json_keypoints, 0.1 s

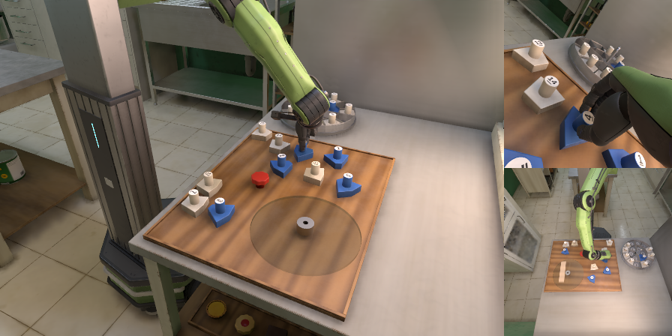R 141 -585 55, 14 7 -99, 89 43 16, 16, tips 15 31 124, 24 62 125, 6 62 125, -10 40 60. Base. Camera -652 -1021 568, 65 51 -56, 62 -79 -1
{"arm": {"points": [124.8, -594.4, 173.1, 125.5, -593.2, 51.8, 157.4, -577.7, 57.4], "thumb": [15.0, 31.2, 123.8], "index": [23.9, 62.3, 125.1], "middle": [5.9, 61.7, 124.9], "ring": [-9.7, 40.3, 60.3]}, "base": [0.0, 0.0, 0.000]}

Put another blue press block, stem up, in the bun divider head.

{"arm": {"points": [124.8, -594.8, 173.8, 132.1, -590.2, 53.7, 150.7, -581.2, 57.0], "thumb": [15.2, 41.4, 120.8], "index": [22.9, 57.2, 123.7], "middle": [5.8, 56.6, 122.9], "ring": [-9.7, 41.3, 57.3]}, "base": [-0.1, 0.0, 0.000]}
